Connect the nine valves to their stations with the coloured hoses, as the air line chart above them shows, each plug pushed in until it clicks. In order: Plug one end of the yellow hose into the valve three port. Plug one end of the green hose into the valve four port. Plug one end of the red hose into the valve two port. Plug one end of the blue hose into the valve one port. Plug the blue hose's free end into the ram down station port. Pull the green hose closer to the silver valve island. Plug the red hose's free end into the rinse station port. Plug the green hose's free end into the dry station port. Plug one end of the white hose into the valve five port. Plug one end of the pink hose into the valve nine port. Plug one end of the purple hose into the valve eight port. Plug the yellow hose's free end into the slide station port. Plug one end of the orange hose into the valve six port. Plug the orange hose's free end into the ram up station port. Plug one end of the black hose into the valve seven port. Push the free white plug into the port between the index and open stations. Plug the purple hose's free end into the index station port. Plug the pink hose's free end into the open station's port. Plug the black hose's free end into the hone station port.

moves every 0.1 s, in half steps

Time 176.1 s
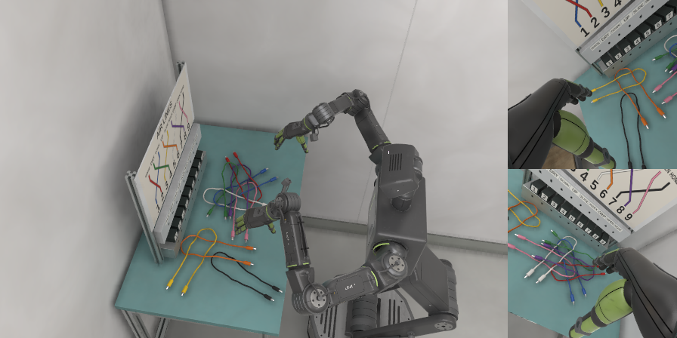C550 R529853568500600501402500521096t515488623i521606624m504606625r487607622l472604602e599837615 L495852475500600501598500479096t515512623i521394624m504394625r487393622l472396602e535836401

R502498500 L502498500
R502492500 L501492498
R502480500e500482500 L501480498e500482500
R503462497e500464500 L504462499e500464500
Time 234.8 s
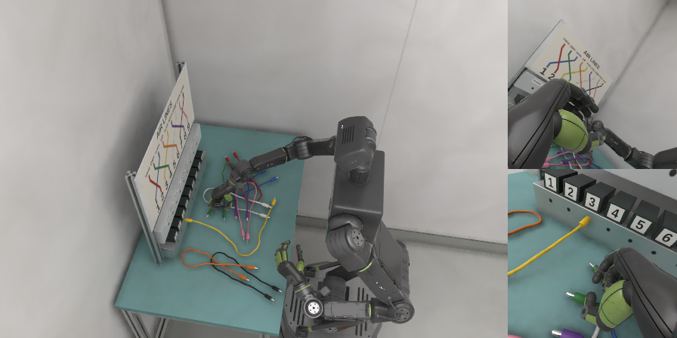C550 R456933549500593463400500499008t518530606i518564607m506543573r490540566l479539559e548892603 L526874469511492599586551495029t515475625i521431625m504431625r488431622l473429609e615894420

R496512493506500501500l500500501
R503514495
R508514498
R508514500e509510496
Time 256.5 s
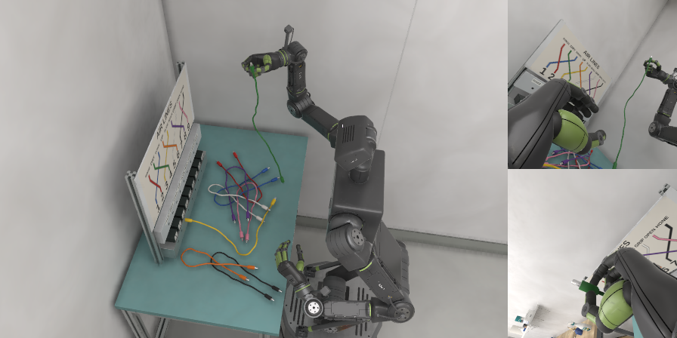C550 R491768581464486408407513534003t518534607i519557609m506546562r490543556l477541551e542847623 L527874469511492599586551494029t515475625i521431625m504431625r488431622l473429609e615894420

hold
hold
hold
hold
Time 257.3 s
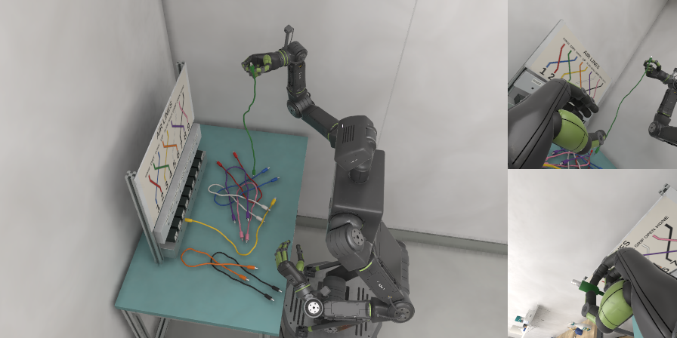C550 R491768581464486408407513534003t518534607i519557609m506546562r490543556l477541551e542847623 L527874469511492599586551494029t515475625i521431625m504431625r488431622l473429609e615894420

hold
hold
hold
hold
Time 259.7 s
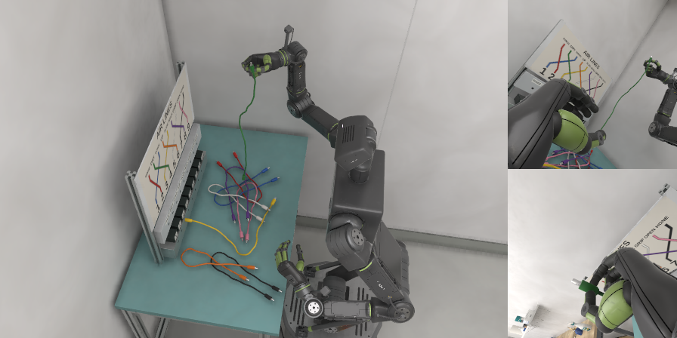C550 R491768581464486408407513534003t518534607i519557609m506546562r490543556l477541551e542847623 L527874469511492599586551494029t515475625i521431625m504431625r488431622l473429609e615894420

hold
hold
hold
hold
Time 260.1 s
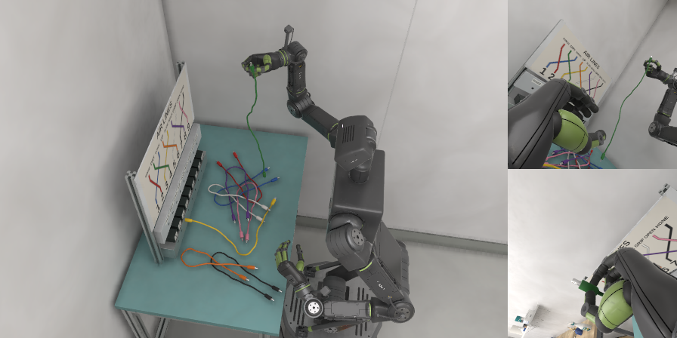C550 R491768581464486408407513534003t519534607i519557609m506546562r490543556l477541551e542847623 L527874469511492599586551494029t515475625i521431625m504431625r488431622l473429609e615894420

hold
hold
hold
hold
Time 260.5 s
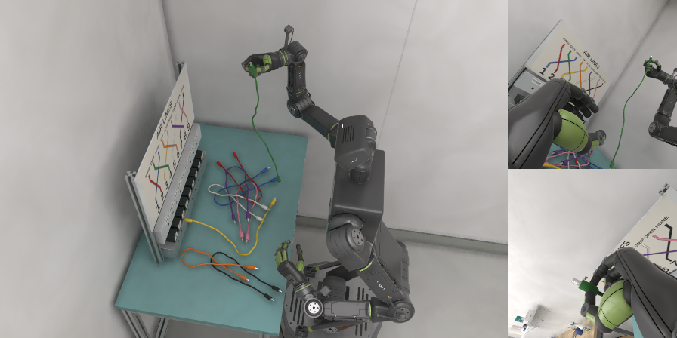C550 R491768581464486408407513534003t519534607i519557609m506546562r490543556l477541551e542847623 L527874469511492599586551494029t515475625i521431625m504431625r488431622l473429609e615894420

hold
hold
hold
hold
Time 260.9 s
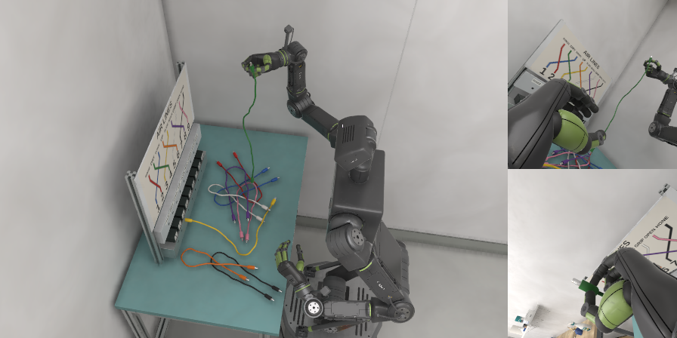C550 R491768581464486408407513534003t519534607i519557609m506546562r490543556l477541551e542847623 L527874469511492599586551494029t515475625i521431625m504431625r488431622l473429609e615894420

hold
hold
hold
hold
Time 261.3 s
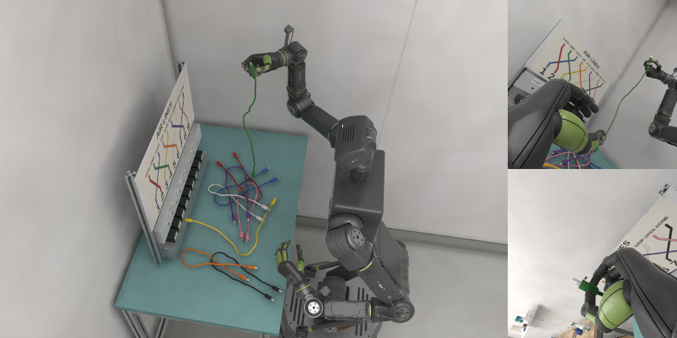C550 R491768581464486408407513534003t519534607i519557609m506546562r490543556l477541551e542847623 L527874469511492599586551494029t515475625i521431625m504431625r488431622l473429609e615894420

hold
hold
hold
hold
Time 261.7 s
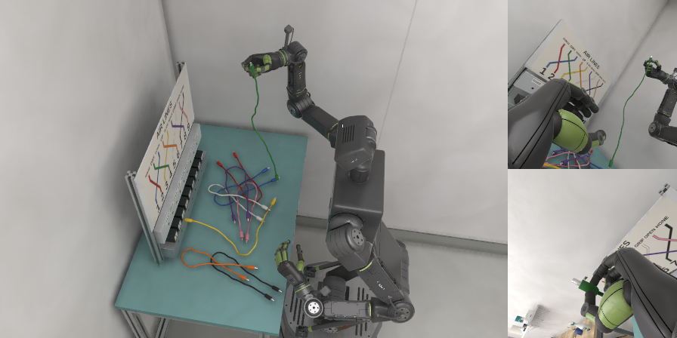C550 R491768581464486408407513534003t519534607i519557609m506546562r490543556l477541551e542847623 L527874469511492599586551494029t515475625i521431625m504431625r488431622l473429609e615894420

hold
hold
hold
hold
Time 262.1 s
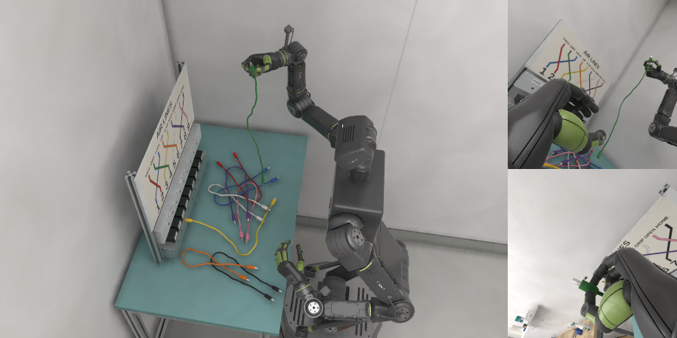C550 R491768581464486408407513534003t519534607i519557609m506546562r490543556l477541551e542847623 L527874469511492599586551494029t515475625i521431625m504431625r488431622l473429609e615894420

hold
hold
hold
hold
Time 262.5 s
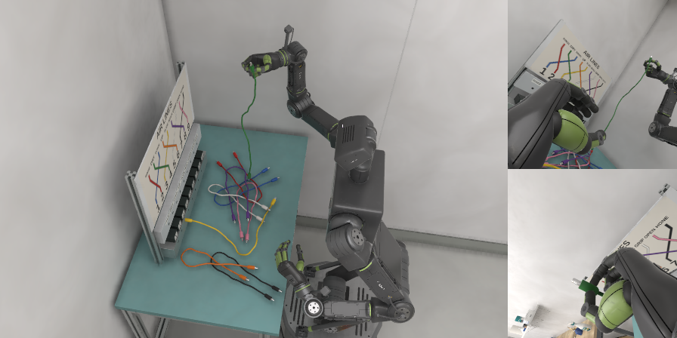C550 R491768581464486408407513534003t519534607i519557609m506546562r490543556l477541551e542847623 L527874469511492599586551494029t515475625i521431625m504431625r488431622l473429609e615894420

hold
hold
hold
hold
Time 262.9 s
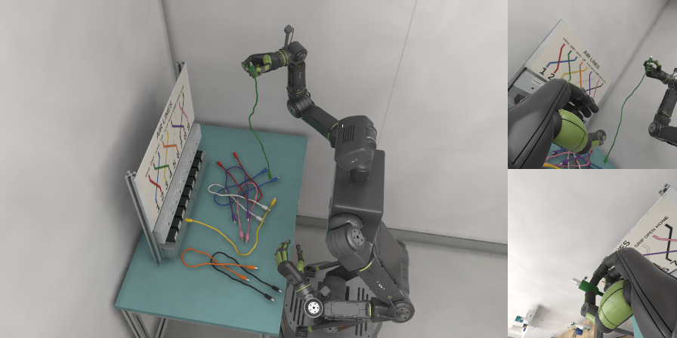C550 R491768581464486408407513534003t519534607i519557609m506546562r490543556l477541551e542847623 L527874469511492599586551494029t515475625i521431625m504431625r488431622l473429609e615894420

hold
hold
hold
hold
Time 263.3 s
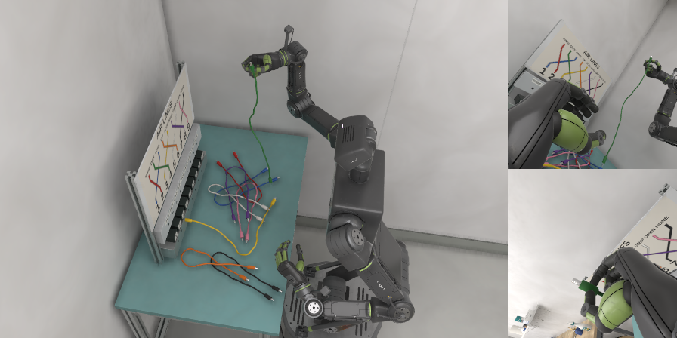C550 R491768581464486408407513534003t519534607i519557609m506546562r490543556l477541551e542847623 L527874469511492599586551494029t515475625i521431625m504431625r488431622l473429609e615894420

hold
hold
hold
hold
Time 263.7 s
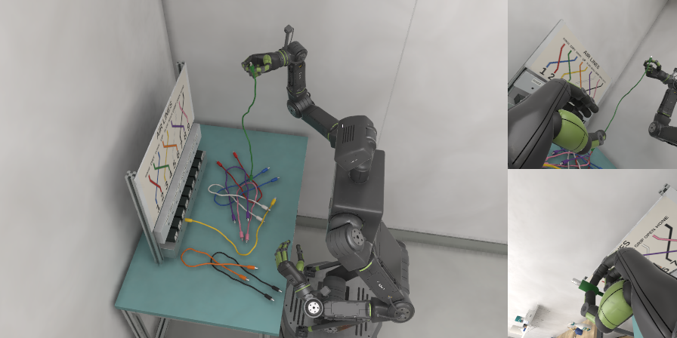C550 R491768581464486408407513534003t519534607i519557609m506546562r490543556l477541551e542847623 L527874469511492599586551494029t515475625i521431625m504431625r488431622l473429609e615894420

hold
hold
hold
hold
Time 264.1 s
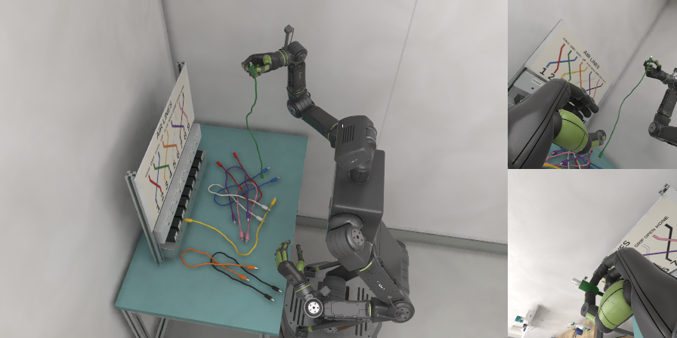C550 R491768581464486408407513534003t519534607i519557609m506546562r490543556l477541551e542847623 L527874469511492599586551494029t515475625i521431625m504431625r488431622l473429609e615894420

hold
hold
hold
hold
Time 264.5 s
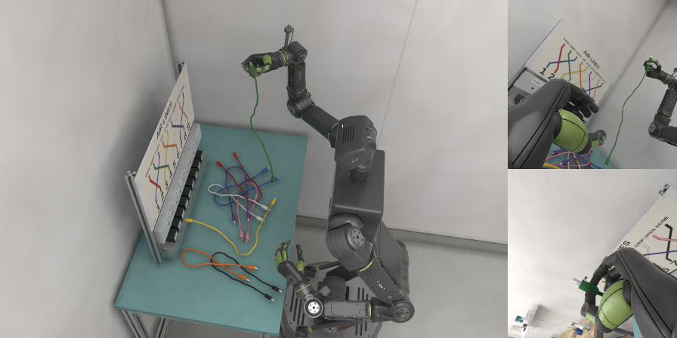C550 R491768581464486408407513534003t519534607i519557609m506546562r490543556l477541551e542847623 L527874469511492599586551494029t515475625i521431625m504431625r488431622l473429609e615894420

hold
hold
hold
hold
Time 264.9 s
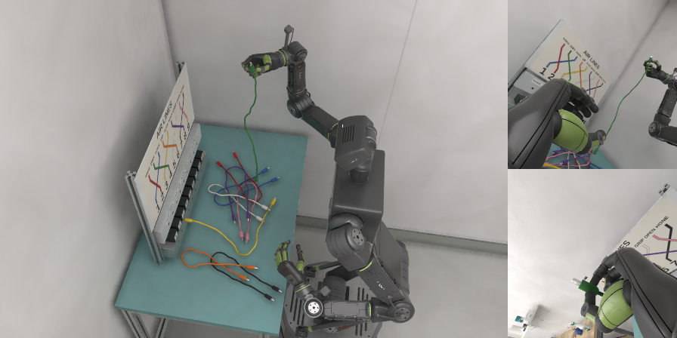C550 R491768581464486408407513534003t519534607i519557609m506546562r490543556l477541551e542847623 L527874469511492599586551494029t515475625i521431625m504431625r488431622l473429609e615894420

hold
hold
hold
hold
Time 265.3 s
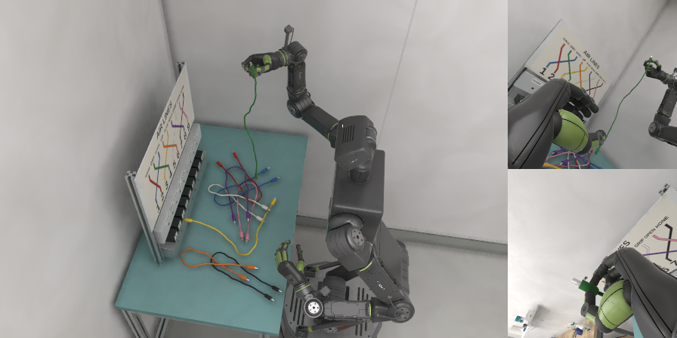C550 R491768581464486408407513534003t519534607i519557609m506546562r490543556l477541551e542847623 L527874469511492599586551494029t515475625i521431625m504431625r488431622l473429609e615894420

Rt501513493
hold
hold
hold
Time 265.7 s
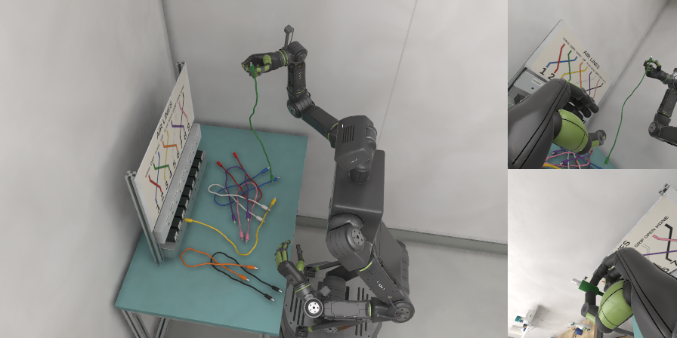C550 R491768581464486408407513534003t518534607i519557609m506546562r490543556l477541551e542847623 L527874469511492599586551494029t515475625i521431625m504431625r488431622l473429609e615894420

hold
hold
hold
hold
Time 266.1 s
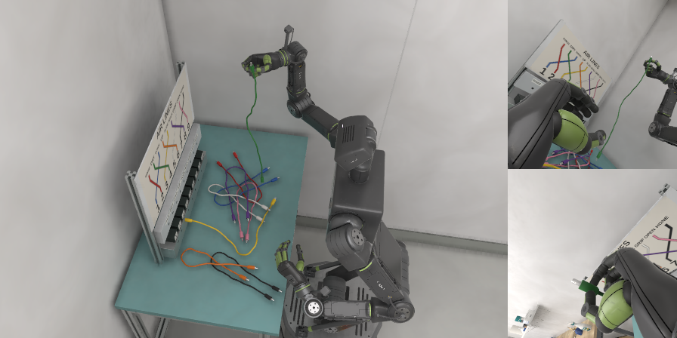C550 R491768581464486408407513534003t518534607i519557609m506546562r490543556l477541551e542847623 L527874469511492599586551494029t515475625i521431625m504431625r488431622l473429609e615894420

hold
hold
hold
hold
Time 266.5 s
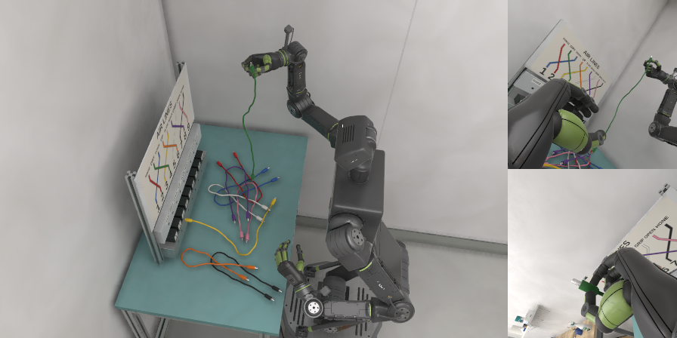C550 R491768581464486408407513534003t518534607i519557609m506546562r490543556l477541551e542847623 L527874469511492599586551494029t515475625i521431625m504431625r488431622l473429609e615894420

hold
hold
hold
hold
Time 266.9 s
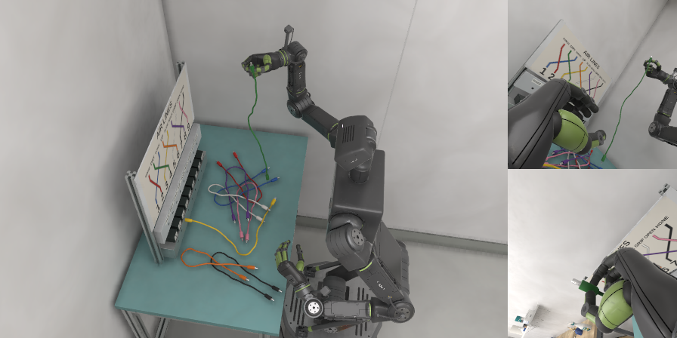C550 R491768581464486408407513534003t518534607i519557609m506546562r490543556l477541551e542847623 L527874469511492599586551494029t515475625i521431625m504431625r488431622l473429609e615894420

R503502483502496500500
R508504466502492500500
R511508451504490497500
R511510441504486497500
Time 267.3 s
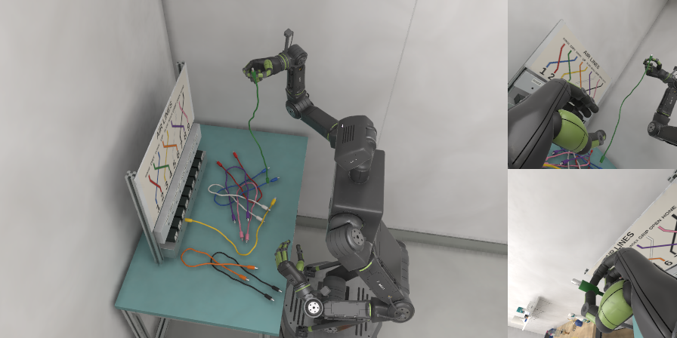C550 R493769573470489405405513529003t518534607i519557609m506546562r490543556l477541551e540847622 L527874470511492599586551494029t515475625i521431625m504431625r488431622l473429609e615894420

R514512428504482497500
R514516416505478495500
R516520405505474493500e463504469
R516522395505472493500
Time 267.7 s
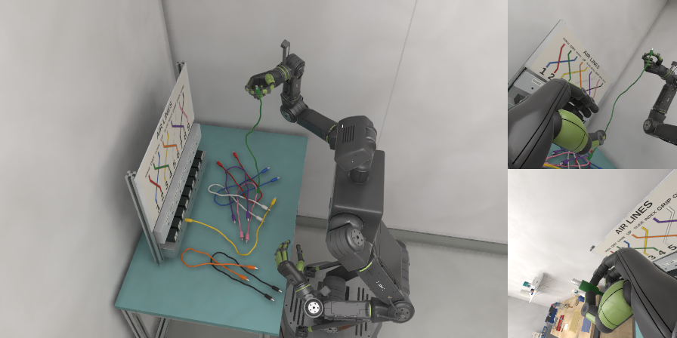C550 R497774554487492401402517512003t518534607i519557609m506546562r490543556l477541551e535848618 L527875470511492599586551494029t515475625i521431625m504431625r488431622l473429609e615894420

R515524389502472491500
R512526387502472489500t501515492i503485490
R510532388501472485500t501513493i503486491
R509536390503472483500e458508443
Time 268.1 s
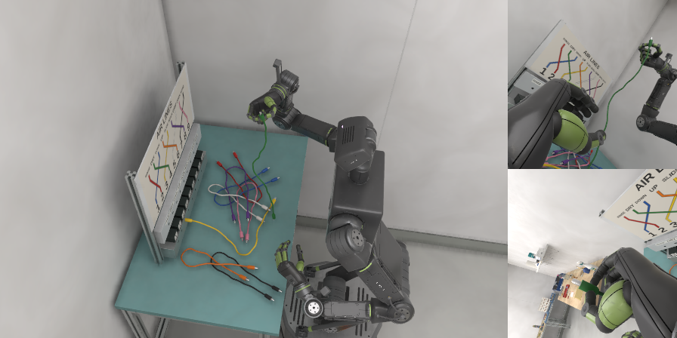C550 R499779532505493400403524494003t518534607i518557609m506546562r490543556l477541551e526848608 L526874469511492599586551494029t515475625i521431625m504431625r488431622l473429609e615894420

R504544395504476479500t502516491i504484489e462514444
R498554398503480475500e469516445
R495564405505484473500t501515492i503485490e476522452
R491568412507486472500e481524455
